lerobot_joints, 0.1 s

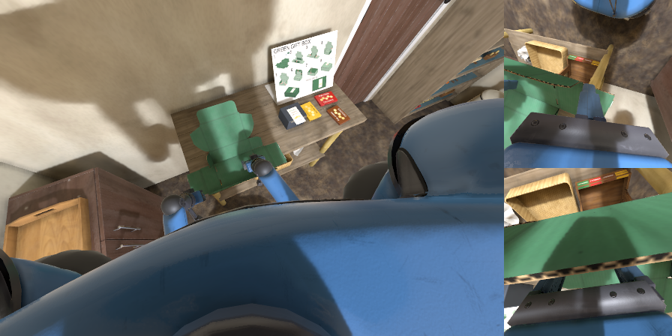R joints -18 -15 104 -9 -54 14, 459 -118 821, 60 7 -80, -11 99 0, 83. L joints 0 -28 122 15 -78 5, 328 162 843, 29 -25 -92, -6 96 -28, 0. Torso joints 734. Base. Head -16 67. Camera 83 -15 1635, 38 -11 -92, -28 -96 0
{"right_j1.pos": -18.2, "right_j2.pos": -14.8, "right_j3.pos": 104.5, "right_j4.pos": -8.5, "right_j5.pos": -53.8, "right_j6.pos": 14.5, "right_grip.pos": 88, "left_j1.pos": 0.3, "left_j2.pos": -27.6, "left_j3.pos": 122.4, "left_j4.pos": 14.7, "left_j5.pos": -77.8, "left_j6.pos": 4.6, "left_grip.pos": 0, "t1.pos": 733.6, "forward.pos": 0.0, "left.pos": 0.0, "turn_left.pos": 0.0, "pan.pos": -16.0, "tilt.pos": 67.1}

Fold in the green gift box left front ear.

{"right_j1.pos": -18.3, "right_j2.pos": -14.3, "right_j3.pos": 102.9, "right_j4.pos": -8.8, "right_j5.pos": -53.9, "right_j6.pos": 15.2, "right_grip.pos": 89, "left_j1.pos": -8.4, "left_j2.pos": -30.6, "left_j3.pos": 121.8, "left_j4.pos": 12.0, "left_j5.pos": -72.4, "left_j6.pos": 11.3, "left_grip.pos": 0, "t1.pos": 733.0, "forward.pos": -0.1, "left.pos": 0.0, "turn_left.pos": 0.0, "pan.pos": -16.0, "tilt.pos": 67.1}
